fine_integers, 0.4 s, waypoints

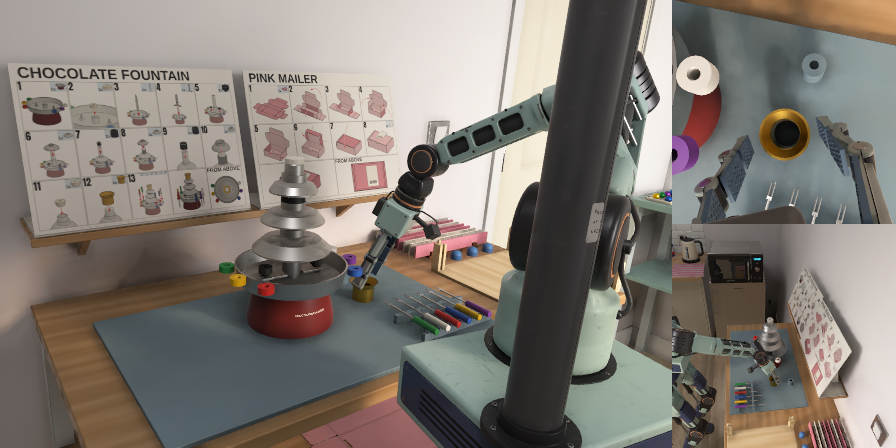R 577 -58 912, 30 25 -92, 65 -76 0, 80. Base. Camera -390 497 1358, 86 -42 -29, -42 -90 5
57730,-5777,91220,-27713,-10185,-5584,7976,0,0,0

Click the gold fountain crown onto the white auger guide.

58755,-4957,88239,-27716,-10159,-5614,7976,-1,-2,0
